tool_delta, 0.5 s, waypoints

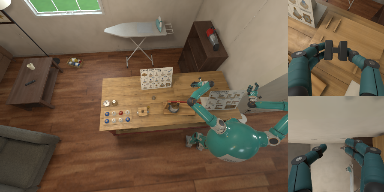R 1160 1082 631, 40 -1 92, 2 100 0, 43, tips 0 -31 146, 12 29 147, -12 29 147. L 631 1268 754, -33 81 48, 87 6 50, 39, tips 0 28 145, 12 -28 146, -12 -28 146. Base. Camera 2351, 1 91 42, 100 -1 0

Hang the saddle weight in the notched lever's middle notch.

R500500500500500500501t500500500i500500500m500500500 L466414330466495544485t500474490i500522493m500522493
